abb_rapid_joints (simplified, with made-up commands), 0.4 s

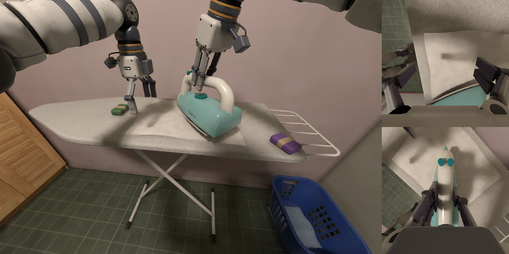R joints 148 2 77 43 -57 -88 1, 546 0 1048, 25 23 -94, 66 -75 0, 28. L joints 141 20 73 50 -65 -102 -64, 538 194 968, 0 0 -100, 100 -4 0, 120. Torso joints 378. Camera 153 6 1154, 82 6 -58, 7 -100 0
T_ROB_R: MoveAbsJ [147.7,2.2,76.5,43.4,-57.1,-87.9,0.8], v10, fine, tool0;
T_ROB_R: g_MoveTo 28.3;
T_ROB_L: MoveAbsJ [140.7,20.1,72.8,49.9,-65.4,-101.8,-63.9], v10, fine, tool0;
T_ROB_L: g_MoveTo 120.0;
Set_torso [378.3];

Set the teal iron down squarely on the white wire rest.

T_ROB_R: MoveAbsJ [148.3,2.4,76.6,43.5,-57.0,-88.0,0.9], v20, fine, tool0;
T_ROB_R: g_MoveTo 1.0;
T_ROB_L: MoveAbsJ [140.6,20.1,72.8,49.9,-65.4,-101.8,-63.9], v10, fine, tool0;
